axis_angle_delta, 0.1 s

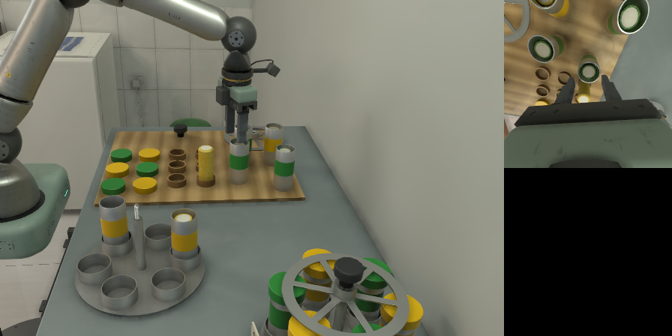R 576 0 989, 0 0 -100, 35 -94 0, 51. Base. Camera 466 -972 1414, 14 87 -47, 99 -13 5

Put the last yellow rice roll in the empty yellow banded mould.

position: -3.8 -0.4 0.6; rotation: -0.98 -0.18 0.10 0.1; gripper: 5.3
